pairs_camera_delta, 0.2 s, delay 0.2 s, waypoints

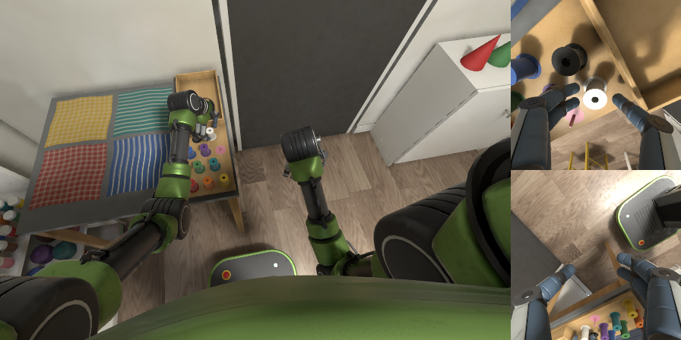R 127 -21 761, 0 44 90, -33 85 -41, 60, tips 0 -39 145, 12 38 146, -12 38 146. L -182 -158 916, 0 44 90, 46 -80 39, 47, tips 0 33 146, 12 -31 147, -12 -31 146. Base. Camera 808, 0 -44 -90

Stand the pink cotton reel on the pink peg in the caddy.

R: position x=-1 y=+0 z=+0 rotation rx=-0.1 ry=-0.2 rz=+0.4 grip=+1 thumb thumb_x=+0 thumb_y=-1 thumb_z=+0 index index_x=+0 index_y=+1 index_z=+0 middle middle_x=+0 middle_y=+1 middle_z=+0 | L: position x=-16 y=+4 z=-62 rotation rx=+0.5 ry=-0.5 rz=+0.2 grip=+6 thumb thumb_x=+0 thumb_y=+3 thumb_z=+0 index index_x=+0 index_y=-3 index_z=+0 middle middle_x=+0 middle_y=-4 middle_z=+1 | base forward=+0 left=+0 turn_left=-0.1
